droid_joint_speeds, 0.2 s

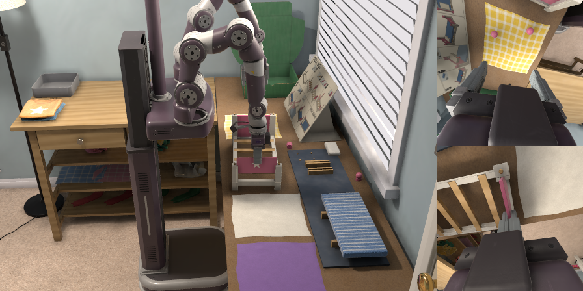R joints 10 7 52 114 4 6 -8, 300 -229 894, 1 1 -100, -10 -99 -1, 5. L joints 18 23 5 126 1 26 -108, 362 286 993, 0 -1 -100, -100 -1 0, 94. Torso joints 752. Base. Camera 50 -1794 1876, 6 86 -50, 100 -8 -2

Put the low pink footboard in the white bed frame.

[0.00, 0.05, 0.06, -0.05, 0.05, -0.06, -0.05, 1.00, 0.00, 0.00, 0.00, 0.00, 0.00, 0.00, 0.00, 0.00, 0.000, 0.000, 0.000, 0.00]
